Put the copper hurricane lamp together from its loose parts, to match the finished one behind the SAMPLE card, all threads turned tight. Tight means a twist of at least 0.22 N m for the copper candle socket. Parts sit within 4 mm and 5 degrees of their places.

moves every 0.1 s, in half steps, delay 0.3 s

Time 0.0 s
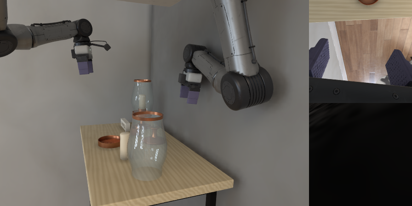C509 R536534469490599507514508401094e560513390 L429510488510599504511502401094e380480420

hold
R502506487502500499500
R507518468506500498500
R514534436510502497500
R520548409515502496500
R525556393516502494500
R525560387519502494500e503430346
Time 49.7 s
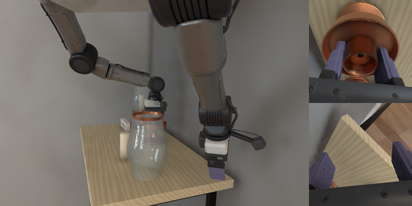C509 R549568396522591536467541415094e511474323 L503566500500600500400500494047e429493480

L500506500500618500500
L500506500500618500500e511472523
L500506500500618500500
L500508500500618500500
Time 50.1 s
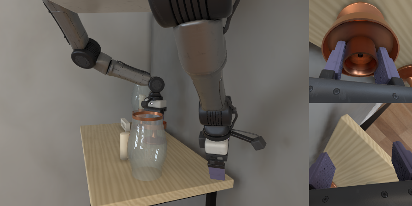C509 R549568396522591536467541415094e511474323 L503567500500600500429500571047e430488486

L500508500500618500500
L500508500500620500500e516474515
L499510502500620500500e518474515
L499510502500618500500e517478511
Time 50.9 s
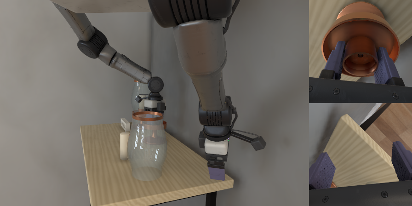C509 R548568396522591536467541415094e511474323 L503567500500600500579500561047e435477494

L499510502500618500500e518486504
L499510502501616498500e516488504
L501510503503600499500e515490501
L501510503502578501500e513494499
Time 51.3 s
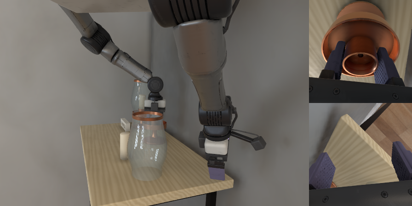C509 R548568396522591536467541415094e511474323 L503567500500600499598500481047e438472496

L500510500500556500500e509498499
L500510500500538500500
L499508497500520500500
hold
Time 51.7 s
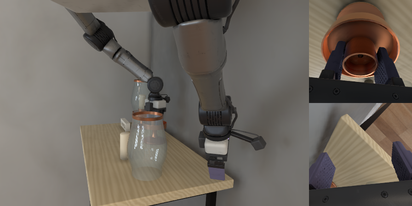C509 R548568396522591536467541415094e511474323 L503567500500600500562500422047e440469498

L499508497500504500500
hold
hold
L499508497500524500500
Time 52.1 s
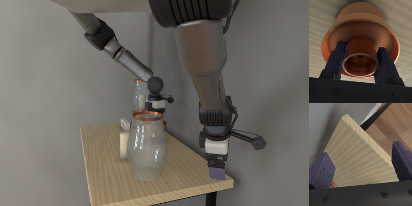C509 R549568396522591536467542415094e511474323 L503567500500600500549500413047e441468498

L499508497500542500500
L499508497500544500500
L497508497500532500500
hold
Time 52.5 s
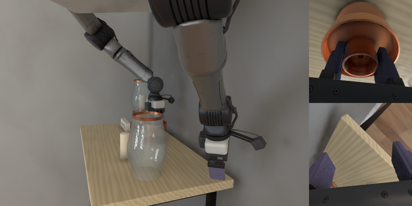C509 R549568396522591536467542415094e511474323 L503567500500600500539500408047e441468498

hold
L500508496500504500500
hold
hold
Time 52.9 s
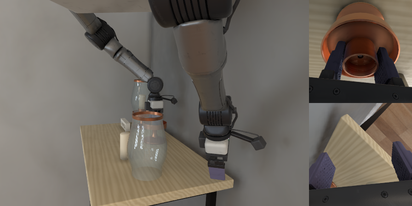C509 R549568397523591536467542415094e511474323 L503567500500600500523500403047e441468498

L499512497
L500516500500504500500
L500516500500518500500
L500518500500532500500
L499516497502528501500
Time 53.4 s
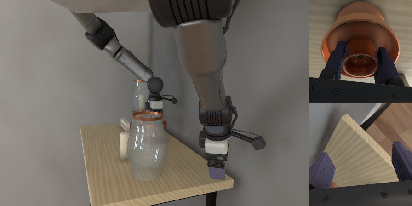C509 R549568397522591536467542415094e511474323 L503567500500600500522500402047e441468498

L500516496500514500500
hold
hold
L499508497500502500513
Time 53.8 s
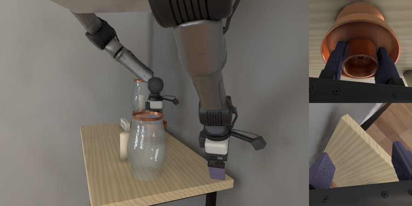C509 R549568397523591536467542415094e511474323 L504567501500600500507500400047e442468498

L501498498
L500478500
L498454495e492462522
L486442475502494494500e475450533
L468450448504488489500e454458532
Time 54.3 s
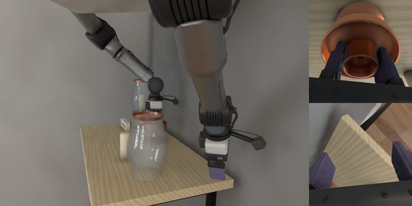C509 R549568396523591536467541415094e511474323 L504568501500600500507500400047e442468498

L450470417506482485500e437486521
L442488399507478481500
L437498389506476479500
L434500390505476476500
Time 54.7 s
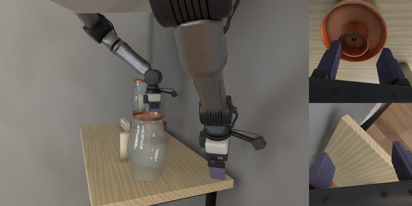C509 R549568397522591536467542415094e511474323 L501558496504600502510502401060e436460504

L436502393505476476500
L437502393504476478500
L445500402503478480500
L454500419503482482500
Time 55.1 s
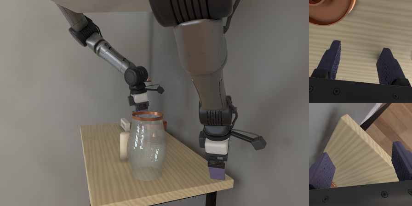C509 R549568396522591536467541415094e511474323 L488556474518598509527504404060e420466503

L466500442501488485500
L476502461501492492500
L488502481501496496500
hold
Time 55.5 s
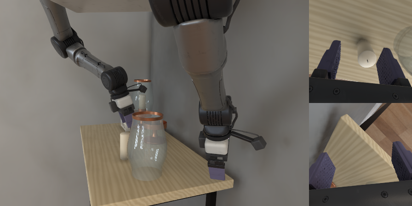C509 R549568396522591536467541415094e511474323 L477555454530594515542501409060e405479493

hold
hold
L504518501e497512490
L507536503e489526477
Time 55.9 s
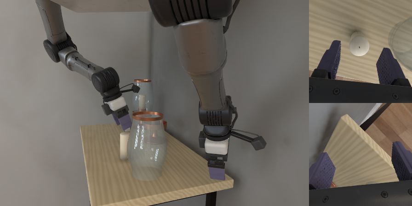C509 R549568396522591536467541415094e511474323 L474555449534593517545500411060e400483490

L509552504e487534465
L509560504e499530470
L509558504
L507550503
